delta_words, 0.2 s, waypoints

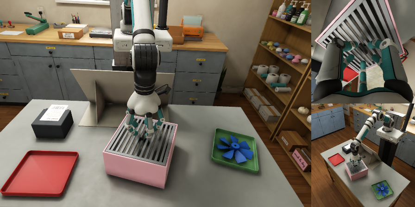R -20 443 500, 0 100 0, -25 0 -97, 52, tips 0 -34 146, 32 -11 147, 20 27 146, -20 27 146, -32 -11 146. Base. Camera 599, 3 56 83, 100 -5 0

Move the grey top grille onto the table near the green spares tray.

R down 5 open 1t500500500i501500500m500500500r500500500l500500500 B500500500
